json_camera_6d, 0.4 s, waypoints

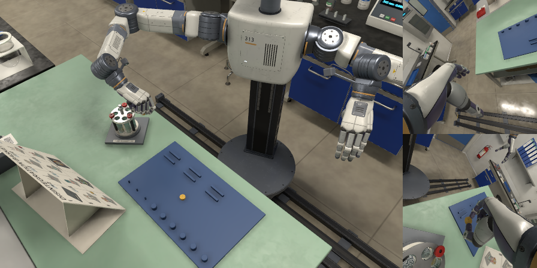R -218 -72 1229, 6 80 59, 95 13 -28, 6, tips 18 32 106, 18 61 108, 7 45 63, -10 42 56, -22 41 51. L 415 20 966, 6 67 74, 37 -70 61, 96, tips 15 12 123, 21 -105 124, 4 -107 125, -13 -106 122, -28 -105 102. Base. Camera 1008, -6 -67 -74
{"right": {"position": [-0.218, -0.072, 1.229], "rotation": [0.300, -0.583, 0.755, 0.952, 0.132, -0.277], "gripper": 0.006, "thumb": [0.018, 0.032, 0.106], "index": [0.018, 0.061, 0.108], "middle": [0.007, 0.045, 0.063], "ring": [-0.010, 0.042, 0.056], "little": [-0.022, 0.041, 0.051]}, "left": {"position": [0.415, 0.020, 0.966], "rotation": [-0.927, -0.239, 0.288, 0.370, -0.701, 0.610], "gripper": 0.096, "thumb": [0.015, 0.012, 0.123], "index": [0.021, -0.105, 0.124], "middle": [0.004, -0.107, 0.125], "ring": [-0.013, -0.106, 0.122], "little": [-0.028, -0.105, 0.102]}, "base": [0.000, 0.000, 0.000]}

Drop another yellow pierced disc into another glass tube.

{"right": {"position": [-0.287, -0.133, 1.267], "rotation": [-0.182, -0.592, 0.785, 0.972, -0.227, 0.054], "gripper": 0.000, "thumb": [0.018, 0.038, 0.103], "index": [0.019, 0.054, 0.104], "middle": [0.007, 0.045, 0.063], "ring": [-0.010, 0.042, 0.056], "little": [-0.021, 0.041, 0.051]}, "left": {"position": [0.415, 0.020, 0.966], "rotation": [-0.927, -0.239, 0.289, 0.370, -0.701, 0.609], "gripper": 0.096, "thumb": [0.015, 0.012, 0.123], "index": [0.021, -0.105, 0.124], "middle": [0.004, -0.107, 0.125], "ring": [-0.013, -0.106, 0.121], "little": [-0.028, -0.105, 0.102]}, "base": [0.000, 0.000, 0.000]}
